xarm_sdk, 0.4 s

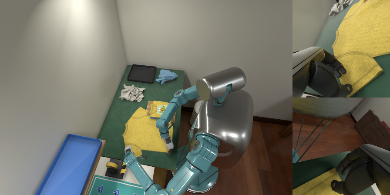R 254 151 28, -1 0 -100, -70 71 1, 23, tips 16 30 123, 21 65 124, 4 69 124. L 488 308 29, 0 0 -100, -77 63 0, 26, tips 15 -27 124, 21 -67 125, 4 -69 125. Base. Camera 164 594 1195, 30 -54 -78, -90 -43 -5
right.set_servo_cartesian([254.5, 151.4, 28.3, 179.7, -0.1, -135.3])
right.set_gripper_position(199)
right.move_thumb(15.7, 29.8, 122.9)
right.move_index(20.9, 65.4, 124.3)
right.move_middle(4.1, 69.2, 124.3)
left.set_servo_cartesian([488.0, 307.8, 28.9, 180.0, -0.3, -129.3])
left.set_gripper_position(232)
left.move_thumb(15.3, -27.0, 123.7)
left.move_index(21.0, -67.4, 125.0)
left.move_middle(4.4, -69.1, 124.8)
base.move(0.0, 0.0, 0.0)

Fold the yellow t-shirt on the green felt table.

right.set_servo_cartesian([255.0, 150.6, 22.1, 179.7, -0.1, -135.4])
right.set_gripper_position(235)
right.move_thumb(15.4, 25.2, 124.6)
right.move_index(21.0, 68.4, 125.7)
right.move_middle(4.2, 68.2, 124.4)
left.set_servo_cartesian([487.9, 308.0, 22.1, 180.0, -0.2, -129.4])
left.set_gripper_position(251)
left.move_thumb(15.3, -25.1, 123.8)
left.move_index(21.0, -68.3, 125.1)
left.move_middle(4.5, -68.2, 125.1)
